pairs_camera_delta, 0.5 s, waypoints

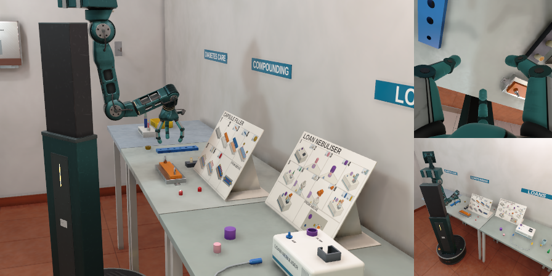R -182 4 2341, 0 97 23, 23 22 -95, 92, tips 0 -54 153, 47 27 152, -47 27 153. Base. Camera 655, 0 -97 -23

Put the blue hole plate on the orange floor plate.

position x=+2 y=-21 z=+87 rotation rx=+0.9 ry=-32.2 rz=-9.0 grip=+1 thumb thumb_x=+0 thumb_y=+0 thumb_z=+0 index index_x=+0 index_y=+0 index_z=+0 middle middle_x=+0 middle_y=+0 middle_z=+0 | base forward=+0 left=+0 turn_left=+0.0
